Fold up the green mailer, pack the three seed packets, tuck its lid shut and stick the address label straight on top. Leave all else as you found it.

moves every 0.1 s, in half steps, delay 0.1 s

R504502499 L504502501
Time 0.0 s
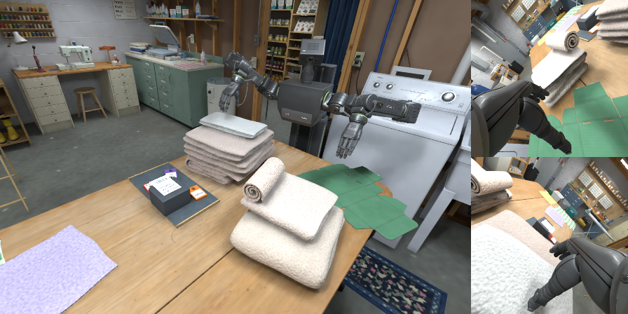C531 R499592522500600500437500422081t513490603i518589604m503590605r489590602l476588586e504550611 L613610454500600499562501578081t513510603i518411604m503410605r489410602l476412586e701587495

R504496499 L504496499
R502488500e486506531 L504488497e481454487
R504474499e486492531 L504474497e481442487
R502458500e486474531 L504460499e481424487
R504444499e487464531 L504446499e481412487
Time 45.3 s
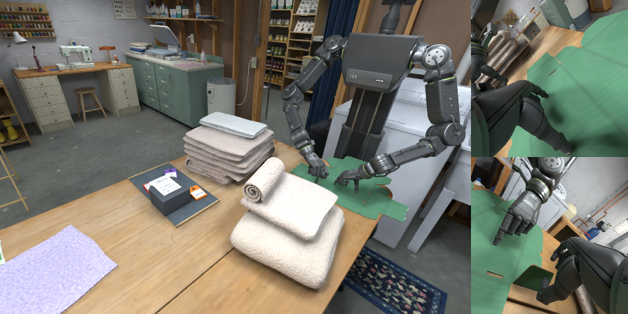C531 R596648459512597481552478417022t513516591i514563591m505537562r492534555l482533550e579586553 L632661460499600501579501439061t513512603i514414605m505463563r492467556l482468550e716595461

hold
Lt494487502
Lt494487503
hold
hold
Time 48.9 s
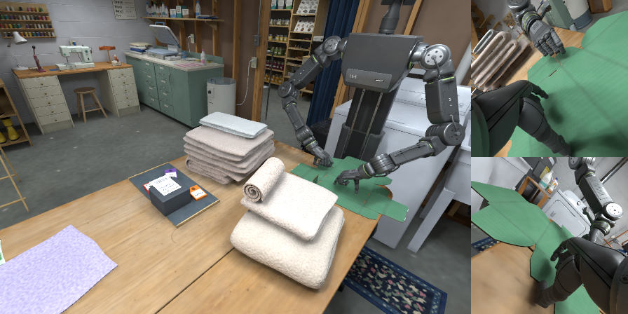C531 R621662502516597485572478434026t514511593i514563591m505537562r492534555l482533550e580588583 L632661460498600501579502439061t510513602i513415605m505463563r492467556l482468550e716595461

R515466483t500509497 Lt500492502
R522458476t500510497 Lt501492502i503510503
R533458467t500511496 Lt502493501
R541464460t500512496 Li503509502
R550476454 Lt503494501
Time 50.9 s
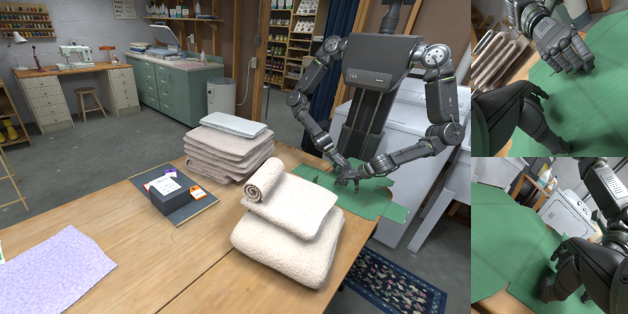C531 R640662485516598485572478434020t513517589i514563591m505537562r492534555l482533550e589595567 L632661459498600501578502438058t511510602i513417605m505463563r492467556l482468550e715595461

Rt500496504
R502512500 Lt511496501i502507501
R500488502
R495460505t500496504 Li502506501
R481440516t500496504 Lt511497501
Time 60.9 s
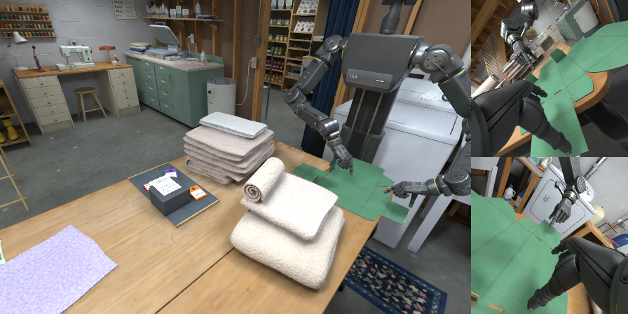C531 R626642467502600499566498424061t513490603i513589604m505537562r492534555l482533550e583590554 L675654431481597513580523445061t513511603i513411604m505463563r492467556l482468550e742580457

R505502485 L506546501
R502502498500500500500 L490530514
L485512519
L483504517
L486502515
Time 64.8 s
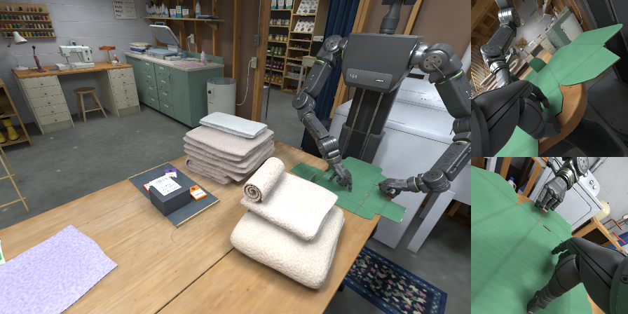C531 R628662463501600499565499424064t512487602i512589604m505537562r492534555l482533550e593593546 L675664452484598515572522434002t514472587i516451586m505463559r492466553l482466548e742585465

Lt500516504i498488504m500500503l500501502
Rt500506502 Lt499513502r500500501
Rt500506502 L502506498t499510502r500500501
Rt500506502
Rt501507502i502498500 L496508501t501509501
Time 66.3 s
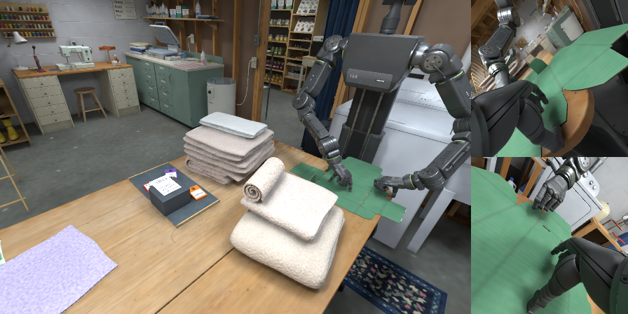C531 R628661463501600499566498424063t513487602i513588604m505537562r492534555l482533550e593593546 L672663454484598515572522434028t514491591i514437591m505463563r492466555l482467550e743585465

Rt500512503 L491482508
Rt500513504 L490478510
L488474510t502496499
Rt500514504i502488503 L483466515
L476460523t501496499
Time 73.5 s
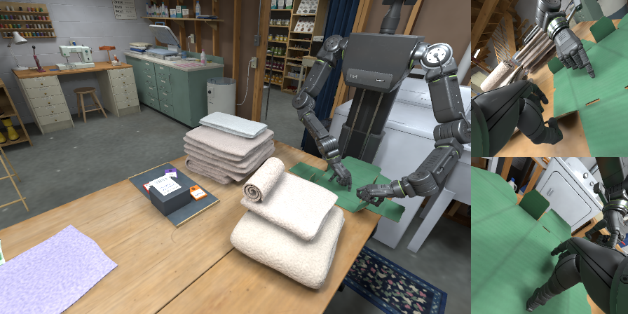C531 R628661463501600499566498425060t514489603i512586605m505537562r492534555l482533550e593593546 L634651424480598509587522456017t515480587i514437591m505463563r492466555l482467550e713589451

L452508548t503500502
L454518545t501503503
Rt501516503 L457526541t500506504
L460532538t498506503
Rt500515503 L467540531t497505502
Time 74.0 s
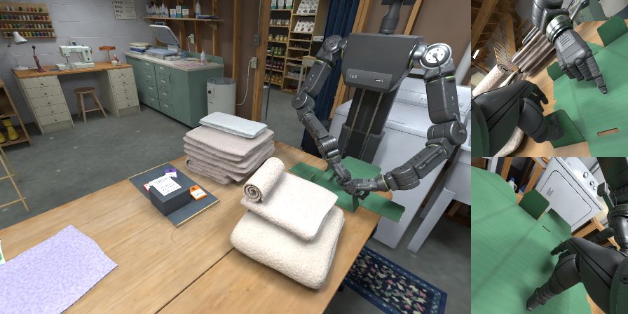C531 R628661463501600499566499425060t514489603i513586604m505537562r492534555l482533550e593593546 L625652433480597510587522456017t517480589i514437591m505463563r492466555l482467550e710591454

Ri501489502 L472548526t497504502
L479552518t497503501
L486556511
Rt500516504 L493544505
Ri502489503 Lt499501500
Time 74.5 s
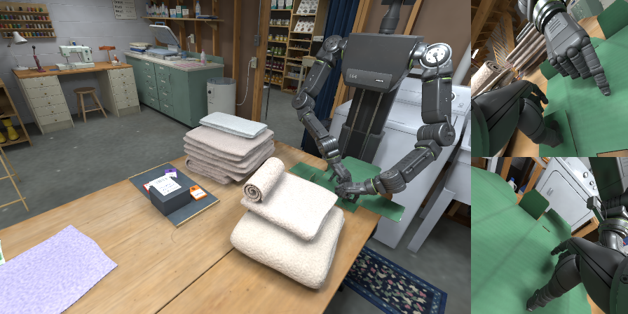C531 R628661463501600499566499425060t514489603i513586604m505537562r492534555l482533550e593593546 L620661437480597510587523456022t513485591i514437591m505463563r492466555l482467550e703594457

Rt499515504
Lt499501501
hold
Rt499514503 L498514500t500501502
hold
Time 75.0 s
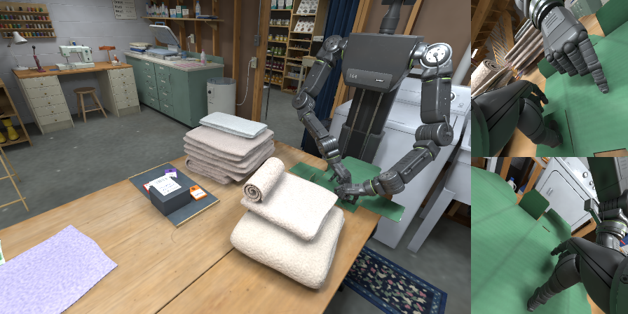C531 R628661463501600499566498425059t513489603i512586605m505537562r492534555l482533550e593593546 L620662437480598510587522456021t513484589i514437591m505463563r492466555l482467550e702594458

Rt499514503 L498512500
L502490498t500501503
L505460493
L517440483
L531432470
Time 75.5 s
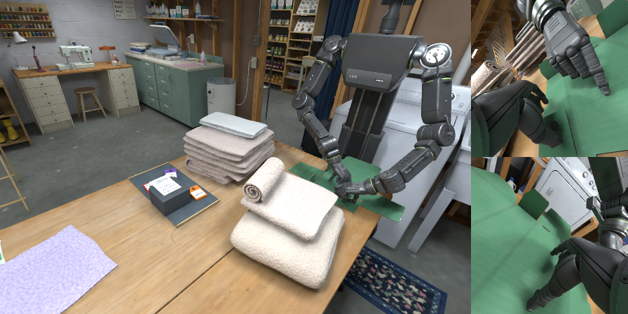C531 R628661463501600499565498424060t514489603i513586605m505537562r492534555l482533550e593593546 L620659437480598510587522456022t513485592i514437591m505463563r492466555l482467550e703594457

Rt498515503 L552438452t501499500
L569446436t501499499
L562462441
L542478462t500499498
Rt497515503
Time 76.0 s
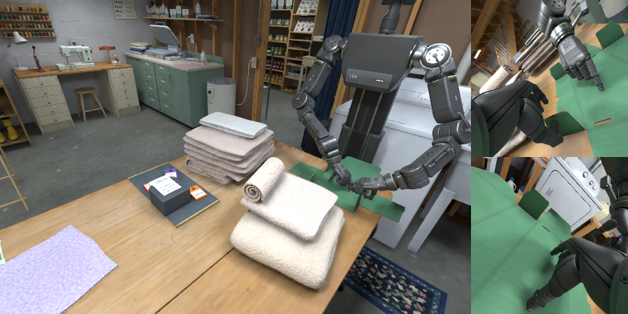C531 R628661463501600499565499424060t514489603i513586605m505537562r492534555l482533550e593593546 L631647428480597510587522457021t514484591i514437591m505463563r492466555l482467550e714590452

Rt497514503 L505500493
Rt497513503
hold
Rt496512502
hold
Rt496512502i502490502 L490500502499492494500
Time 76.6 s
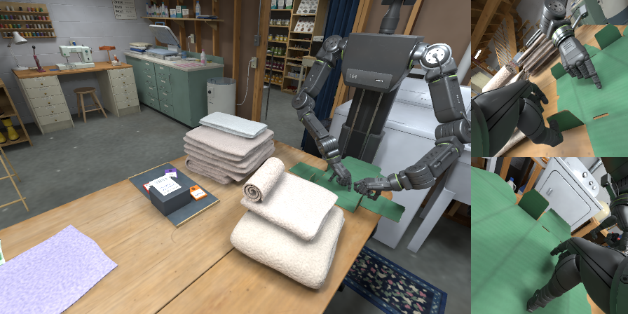C531 R628661463501600499565498424060t513488603i513586605m505537562r492534555l482533550e593593546 L632646426480597510587523456021t514483590i514437591m505463563r492466555l482467550e715589452

L475494507495482487500
Rt496512502 L459488512494472479500e504490487
Rt496511502 L452484515491466475500e495490487
L450484516491462475500
L452488513493460475500
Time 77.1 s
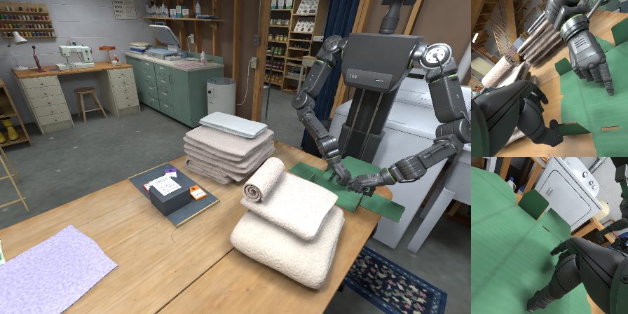C531 R628661463501600499565498424060t513489603i513586605m505537562r492534555l482533550e593593546 L626644428490599505594511469021t514483590i514437591m505463563r492466555l482467550e715588450

L459496508496460476500
L466508502498458476500
L475522499498458478500
Rt495510502 L479530496500456478500
L483534495500458480500
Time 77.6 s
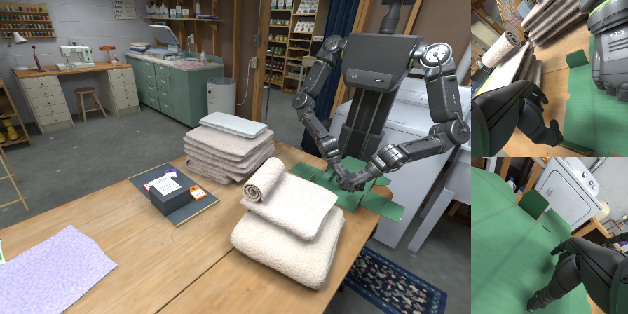C531 R628661463501600499565498424060t513489603i513586605m505537562r492534555l482533550e593593546 L620644429506600501600494496021t514483590i514437591m505463563r492466555l482467550e709589451

L485536495502458479500
Rt495510502 L485540495502458479500
Rt495510502 L487542494502458477500
L489554496500462480500
Rt495510502 L494566499501470484500
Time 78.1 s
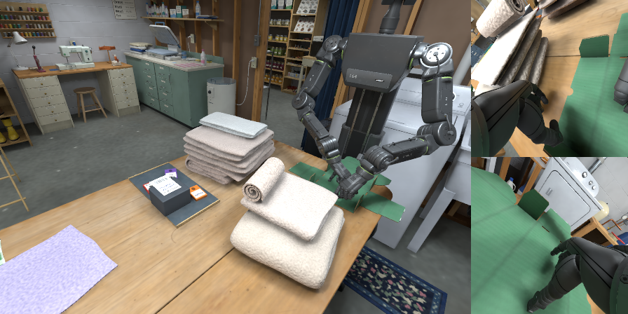C531 R628661463501600499565498424061t513488603i513586605m505537562r492534555l482533550e593593546 L617651429519598507595480524021t514483590i514437591m505463563r492466555l482467550e701592455

L498572502500480490500
Rt495509502 L503568504
L507552507
L512532510
Rt495509501 L515516514
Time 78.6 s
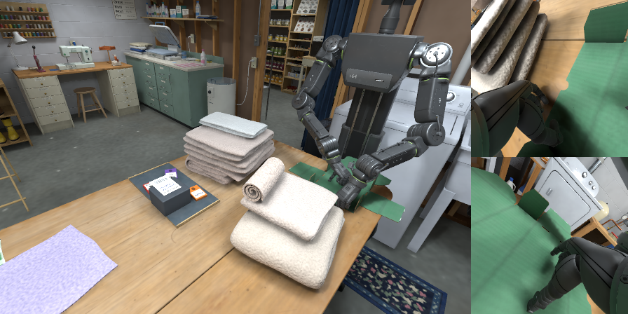C531 R628661463501600499565498424061t513488603i513585605m505537562r492534555l482533550e593593546 L617663430524597509590474534021t514483590i514437591m505463563r492466555l482467550e694594458

L515508515
Rt495508501 L517508515i500500501
L515508515
Rt495507501 L514504512
L512498510
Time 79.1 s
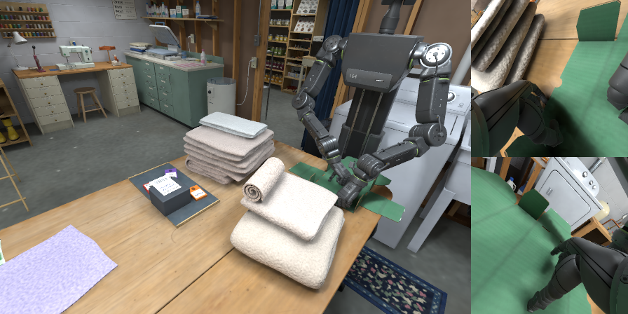C531 R628661463501600499565498424061t513488603i513586605m505537562r492534555l482533550e593593546 L620663432523597509590475535022t514483590i513434591m505463563r492466555l482467550e697595460

Rt494506500 L508494509i501505501
L505492507i501507500
L505488505i501510499
Rt493507500 L505484505i502511498
Rt494506501 L507480507i502513497
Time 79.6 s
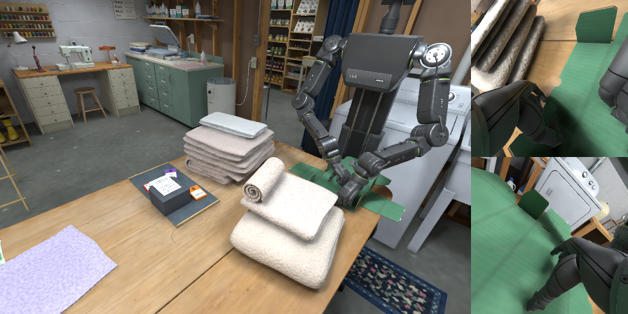C531 R628661463501600499565498424061t513488602i513586605m505537562r492534555l482533550e593593546 L621661433524597509590475535024t514484590i512430593m505463563r492466555l482467550e699595460

L510476510i502514496
Rt493507501 L515470515i503515496
L522462522i503516495
Rt492507500 L530458531i503518494
L536460538
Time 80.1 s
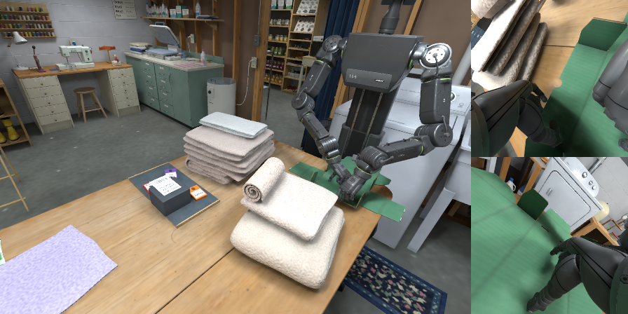C531 R628661463502600499565498424061t513488602i514585605m505537562r492534555l482533550e593593546 L622655434523597508590475535024t514484590i512431593m505463563r492466555l482467550e703595459

L543472545i503519493
Rt492508501 L548486550
L537496534502502500500i502512498
Rt494508501 L509496504499502506500i500499502
L479500475498500509500i498491504
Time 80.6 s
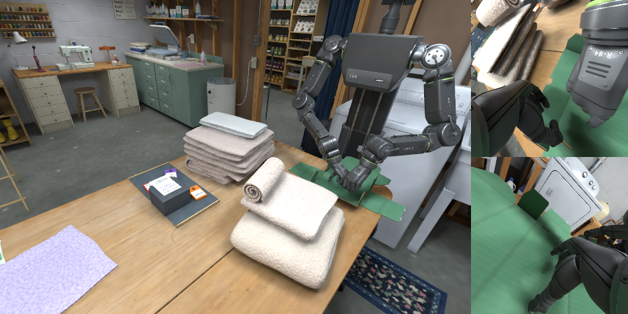C531 R628661463501600499565498424061t511488602i513586605m505537562r492534555l482533550e593593546 L629649442523597509591476535014t514483590i516450586m505463563r492466555l482467550e712595461

L460508459i498488505
Rt495507501 L450508448499500504500
L444500441
Rt495507501 L445482443
Ri501490502 L450464448
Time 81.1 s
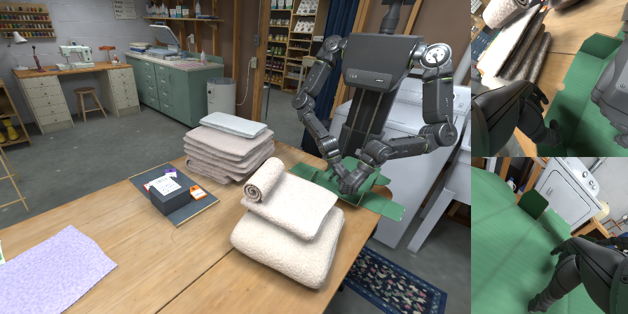C531 R628661463501600499565498424061t512488602i513586605m505537562r492534555l482533550e593593546 L621649434519598508591479535020t514483590i514438592m505463563r492466555l482467550e706595459

Rt496507501 L464462462
L479474477
hold
hold
hold
